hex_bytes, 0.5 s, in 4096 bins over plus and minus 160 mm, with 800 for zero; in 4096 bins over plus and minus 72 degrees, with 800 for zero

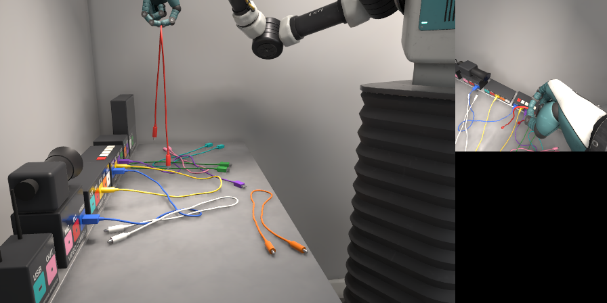R -167 -55 966, 3 97 -24, -99 0 -10, 0, tips 18 39 108, 19 51 109, 6 45 62, -10 43 56, -23 42 51. Base. Camera 1132, 0 26 96, 100 0 0

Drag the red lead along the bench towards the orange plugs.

8078088048007FC800FFF800800800800800800800800800800800800800800800AE6F14800
